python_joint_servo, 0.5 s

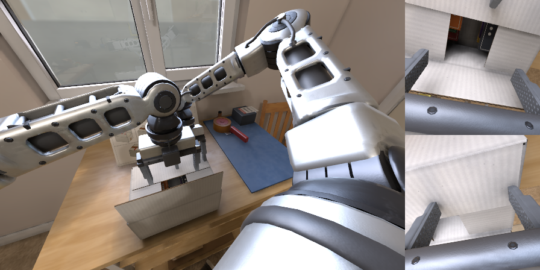R joints -56 137 35 103 -48 69 53, 369 -239 139, -35 14 -93, -37 -93 0, 90. L joints 92 -13 -83 85 91 -97 76, 317 -148 211, 0 0 -100, -37 -93 0, 110. Torso joints 379. Base. Head -42 38. Camera 104 -57 505, 59 -53 -62, -67 -74 0
right.servo_j([-0.983, 2.390, 0.604, 1.793, -0.845, 1.197, 0.928])
right.gripper.move(0.090)
left.servo_j([1.600, -0.221, -1.446, 1.484, 1.586, -1.689, 1.328])
left.gripper.move(0.110)
torso.move(0.379)
base.move(0.000, 0.000, 0.000)
head.move(-0.731, 0.664)

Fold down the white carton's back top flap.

right.servo_j([-0.988, 2.389, 0.601, 1.790, -0.852, 1.191, 0.925])
left.servo_j([1.725, -0.242, -1.439, 1.652, 1.728, -1.652, 1.530])
left.gripper.move(0.100)
